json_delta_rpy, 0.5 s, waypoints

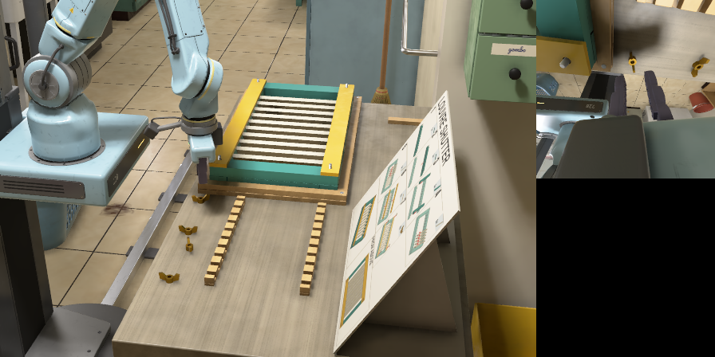R 405 -152 66, 0 0 -100, 33 -94 0, 24. Base. Camera 752 -1459 773, -14 87 -47, 99 16 0

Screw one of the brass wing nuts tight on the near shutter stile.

{"arm": {"position": {"x": -1.9, "y": -5.1, "z": -50.0}, "rotation": {"roll": -0.2, "pitch": 0.0, "yaw": -0.4}}, "base": {"forward": 0.0, "left": 0.1, "turn_left": 0.0}}
